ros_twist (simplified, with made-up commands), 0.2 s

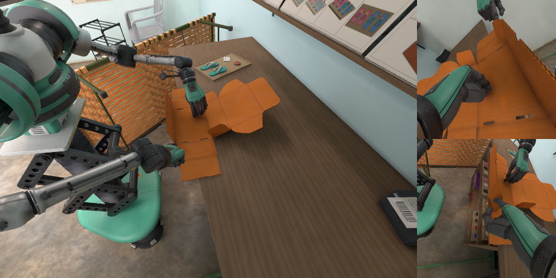R 393 -255 834, -4 -8 -100, 36 93 -9, 0, tips 39 83 86, 27 142 99, 6 40 64, -10 38 58, -22 38 54. L 522 30 817, 5 -11 -99, -16 98 -11, 0, tips 14 -54 119, 22 -53 125, 5 -42 118, -13 -55 121, -27 -57 109. Base. Camera 476 -617 1369, 10 66 -75, 98 -20 -4

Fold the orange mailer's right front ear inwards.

right_twist: {linear: {x: 0.068, y: 0.052, z: 0.027}, angular: {x: 0.01, y: -0.03, z: 0.21}}
right_gripper: {position: 0.000}
right_thumb: {thumb_x: 0.000, thumb_y: 0.000, thumb_z: 0.000}
right_index: {index_x: -0.006, index_y: 0.007, index_z: -0.006}
right_middle: {middle_x: 0.000, middle_y: 0.000, middle_z: 0.000}
right_ring: {ring_x: 0.000, ring_y: 0.000, ring_z: 0.000}
right_little: {little_x: 0.000, little_y: 0.000, little_z: 0.000}
left_twist: {linear: {x: 0.000, y: 0.000, z: 0.000}, angular: {x: 0.00, y: 0.00, z: 0.00}}
left_gripper: {position: 0.000}
left_thumb: {thumb_x: 0.000, thumb_y: 0.000, thumb_z: 0.000}
left_index: {index_x: 0.000, index_y: 0.000, index_z: 0.000}
left_middle: {middle_x: 0.000, middle_y: 0.000, middle_z: 0.000}
left_ring: {ring_x: 0.000, ring_y: 0.000, ring_z: 0.000}
left_little: {little_x: 0.000, little_y: 0.000, little_z: 0.000}
cmd_vel: {linear: {x: 0.000, y: 0.000}, angular: {z: 0.00}}
